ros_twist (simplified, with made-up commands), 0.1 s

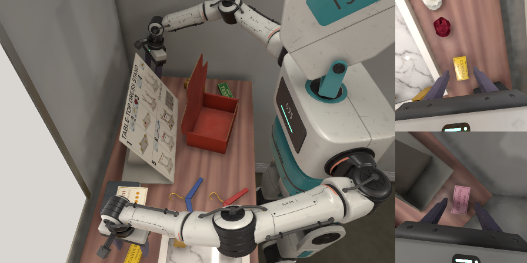R 520 -581 59, 18 4 -98, 38 -92 3, 83. L 614 176 56, 0 0 -100, 92 -38 0, 73. Base. Camera 467 551 1066, -8 -62 -78, -99 13 0

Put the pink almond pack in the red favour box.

right_twist: {linear: {x: 0.012, y: 0.000, z: -0.107}, angular: {x: 0.00, y: 0.00, z: 0.00}}
right_gripper: {position: 0.083}
left_twist: {linear: {x: 0.004, y: -0.003, z: -0.107}, angular: {x: 0.00, y: 0.00, z: 0.04}}
left_gripper: {position: 0.073}
cmd_vel: {linear: {x: 0.000, y: 0.000}, angular: {z: 0.00}}
